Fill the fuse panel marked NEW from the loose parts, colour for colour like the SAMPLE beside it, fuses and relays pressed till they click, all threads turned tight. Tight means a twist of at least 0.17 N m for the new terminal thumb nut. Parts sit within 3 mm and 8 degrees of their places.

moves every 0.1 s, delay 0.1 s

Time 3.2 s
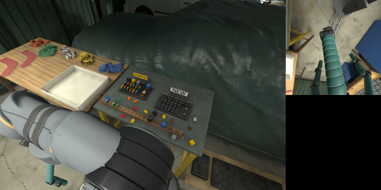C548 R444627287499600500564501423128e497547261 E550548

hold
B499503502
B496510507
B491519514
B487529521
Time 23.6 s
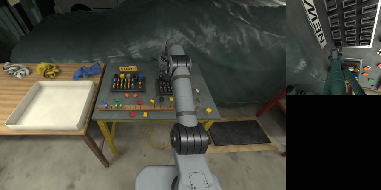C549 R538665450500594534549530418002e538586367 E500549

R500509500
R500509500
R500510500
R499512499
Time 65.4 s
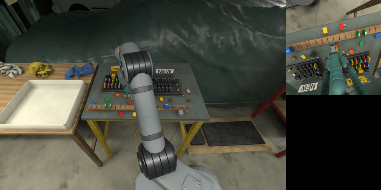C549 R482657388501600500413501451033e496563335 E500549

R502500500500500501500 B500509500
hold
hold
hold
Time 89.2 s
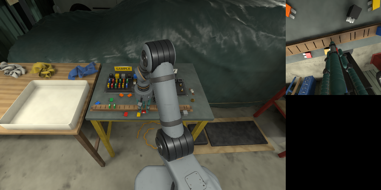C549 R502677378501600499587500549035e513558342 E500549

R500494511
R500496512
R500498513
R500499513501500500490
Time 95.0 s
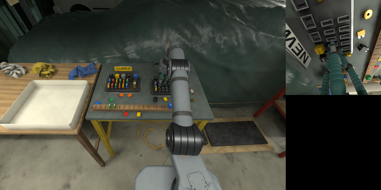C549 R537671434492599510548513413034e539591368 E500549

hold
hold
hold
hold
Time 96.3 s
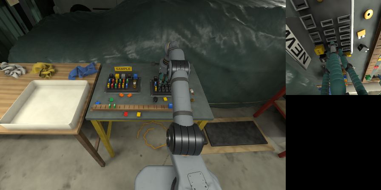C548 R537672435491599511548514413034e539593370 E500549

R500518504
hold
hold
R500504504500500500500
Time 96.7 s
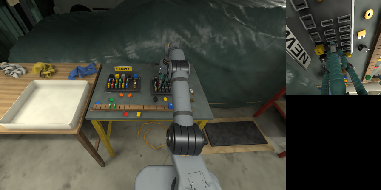C548 R537672436491599511548514413034e540593370 E500549

hold
hold
hold
R500501501500500500500
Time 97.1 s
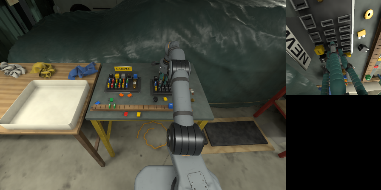C549 R537672435490599511548514413034e540593369 E500549

hold
hold
hold
hold
R500501501500500500510
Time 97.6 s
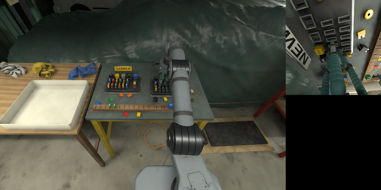C549 R537672434490599510548514413034e540593369 E500549

R500501501500500500508
hold
hold
R500503501
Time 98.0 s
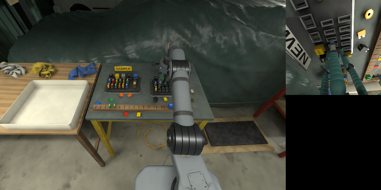C549 R537672434490599510548513413042e540593369 E500549

R500507502501500499500
R500506502501500498500
R500498501501500499500
R500490500
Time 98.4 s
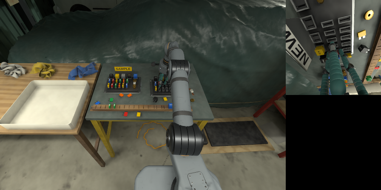C549 R537673435492599511548513413041e539593369 E500549

R501483499
R502481498500500500460
R501486498500500500460
R499492500500500500460
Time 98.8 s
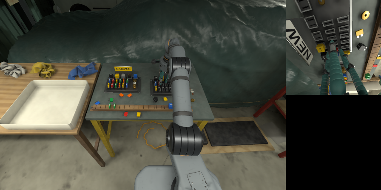C549 R538667434492599512548514413041e539588367 E500549

R497498502501500499500
R495501504502500497500
R493502506503500495500
R492502507504500495500
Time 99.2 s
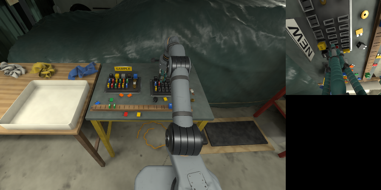C549 R536665435494599513548514413010e537587366 E500549

R494502506504500496500
R497501505503500497500
R498500502
hold
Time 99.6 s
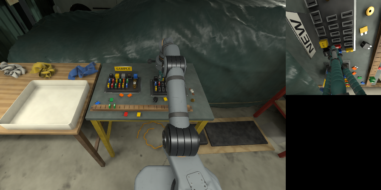C549 R534666437500598518549516414002e533586366 E500549

R500500500
hold
R500501500
R500503500
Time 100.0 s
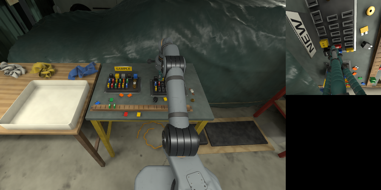C549 R534666437501598519549516414002e532586365 E500549

R500505500
R500506500
R500506500
R500505500
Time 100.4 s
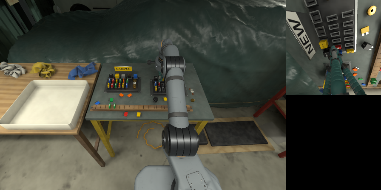C549 R534668437501598518549516414002e532586366 E500549

R500505500
R500505500
R500505500
R500507500
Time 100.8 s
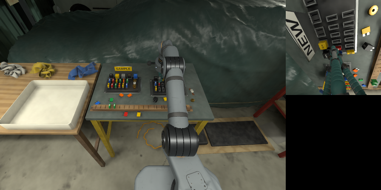C549 R534669438501598519549516414002e532587366 E500549

R500509500
R500511500
R500513500
R500515499
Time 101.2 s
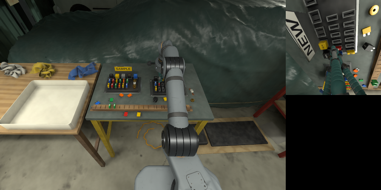C549 R534669438500598519549517414002e532587367 E500549

R500517499
R500520499
R500502501
hold
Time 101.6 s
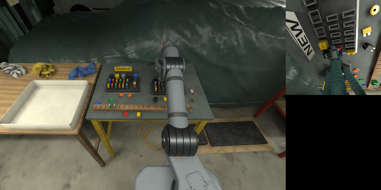C548 R534670439500598520549517415002e532588367 E500549

hold
hold
hold
R500503500500500500500
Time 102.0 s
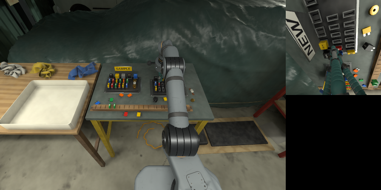C549 R534669438501598519549516414002e532588366 E500549

R500503499
R500504500499500500500
R499505501
hold
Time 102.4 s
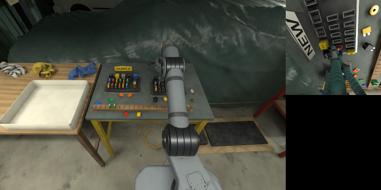C549 R534669438501598518549516414002e533588366 E500549

R500506500
R500506497
R500506495
R500507495
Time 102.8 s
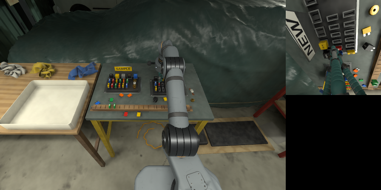C549 R534669438500598519549517414002e532588366 E500549

R499508496
R500508498
R500509499
R500510500
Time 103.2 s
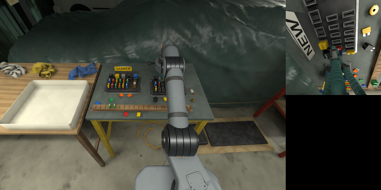C549 R534669438500598519549516414002e532587366 E500549

R499511499
hold
hold
R499508499
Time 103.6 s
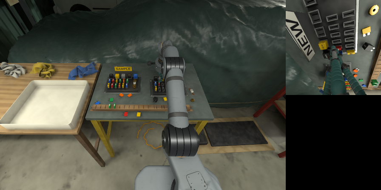C549 R534669438500598519549516414002e532588367 E500549

R499504499
R499498498
R499492497498501500500
R500489497
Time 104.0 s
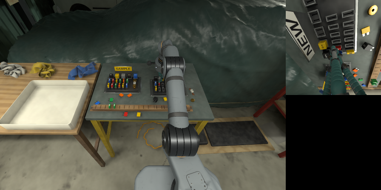C549 R534669437500598518549515414002e532587366 E500549

R501491498
R500495500
hold
R500501500
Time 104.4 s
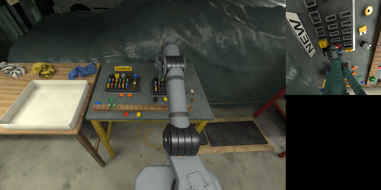C549 R534665437501599517548515414002e533586366 E500549

hold
hold
hold
R500491496499501500510
R502483489499504501506
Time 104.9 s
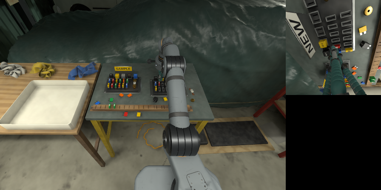C549 R534666437501599517548515414002e533586366 E500549

R506481475497510502500
R510485461494517502500
R512492451492523502500
R513500447491525502538
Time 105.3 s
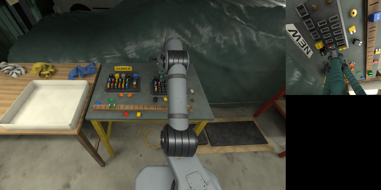C549 R536659427500599513535512407006e533575360 E500549

R512512451491522501500
R510523460492518500500
R506532476494511500500
R503536489497505500500
